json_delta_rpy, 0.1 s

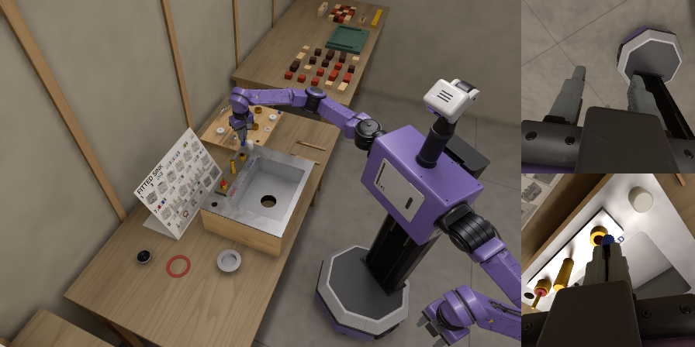R 458 -574 296, -1 0 -100, -99 -12 1, 7. L 340 399 326, 0 0 -100, 0 -100 0, 51. Base. Camera 884 439 1323, -30 -58 -76, -89 45 0

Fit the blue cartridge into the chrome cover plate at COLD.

{"right": {"position": {"x": 1.3, "y": 2.2, "z": -8.9}, "grip": 0.00}}
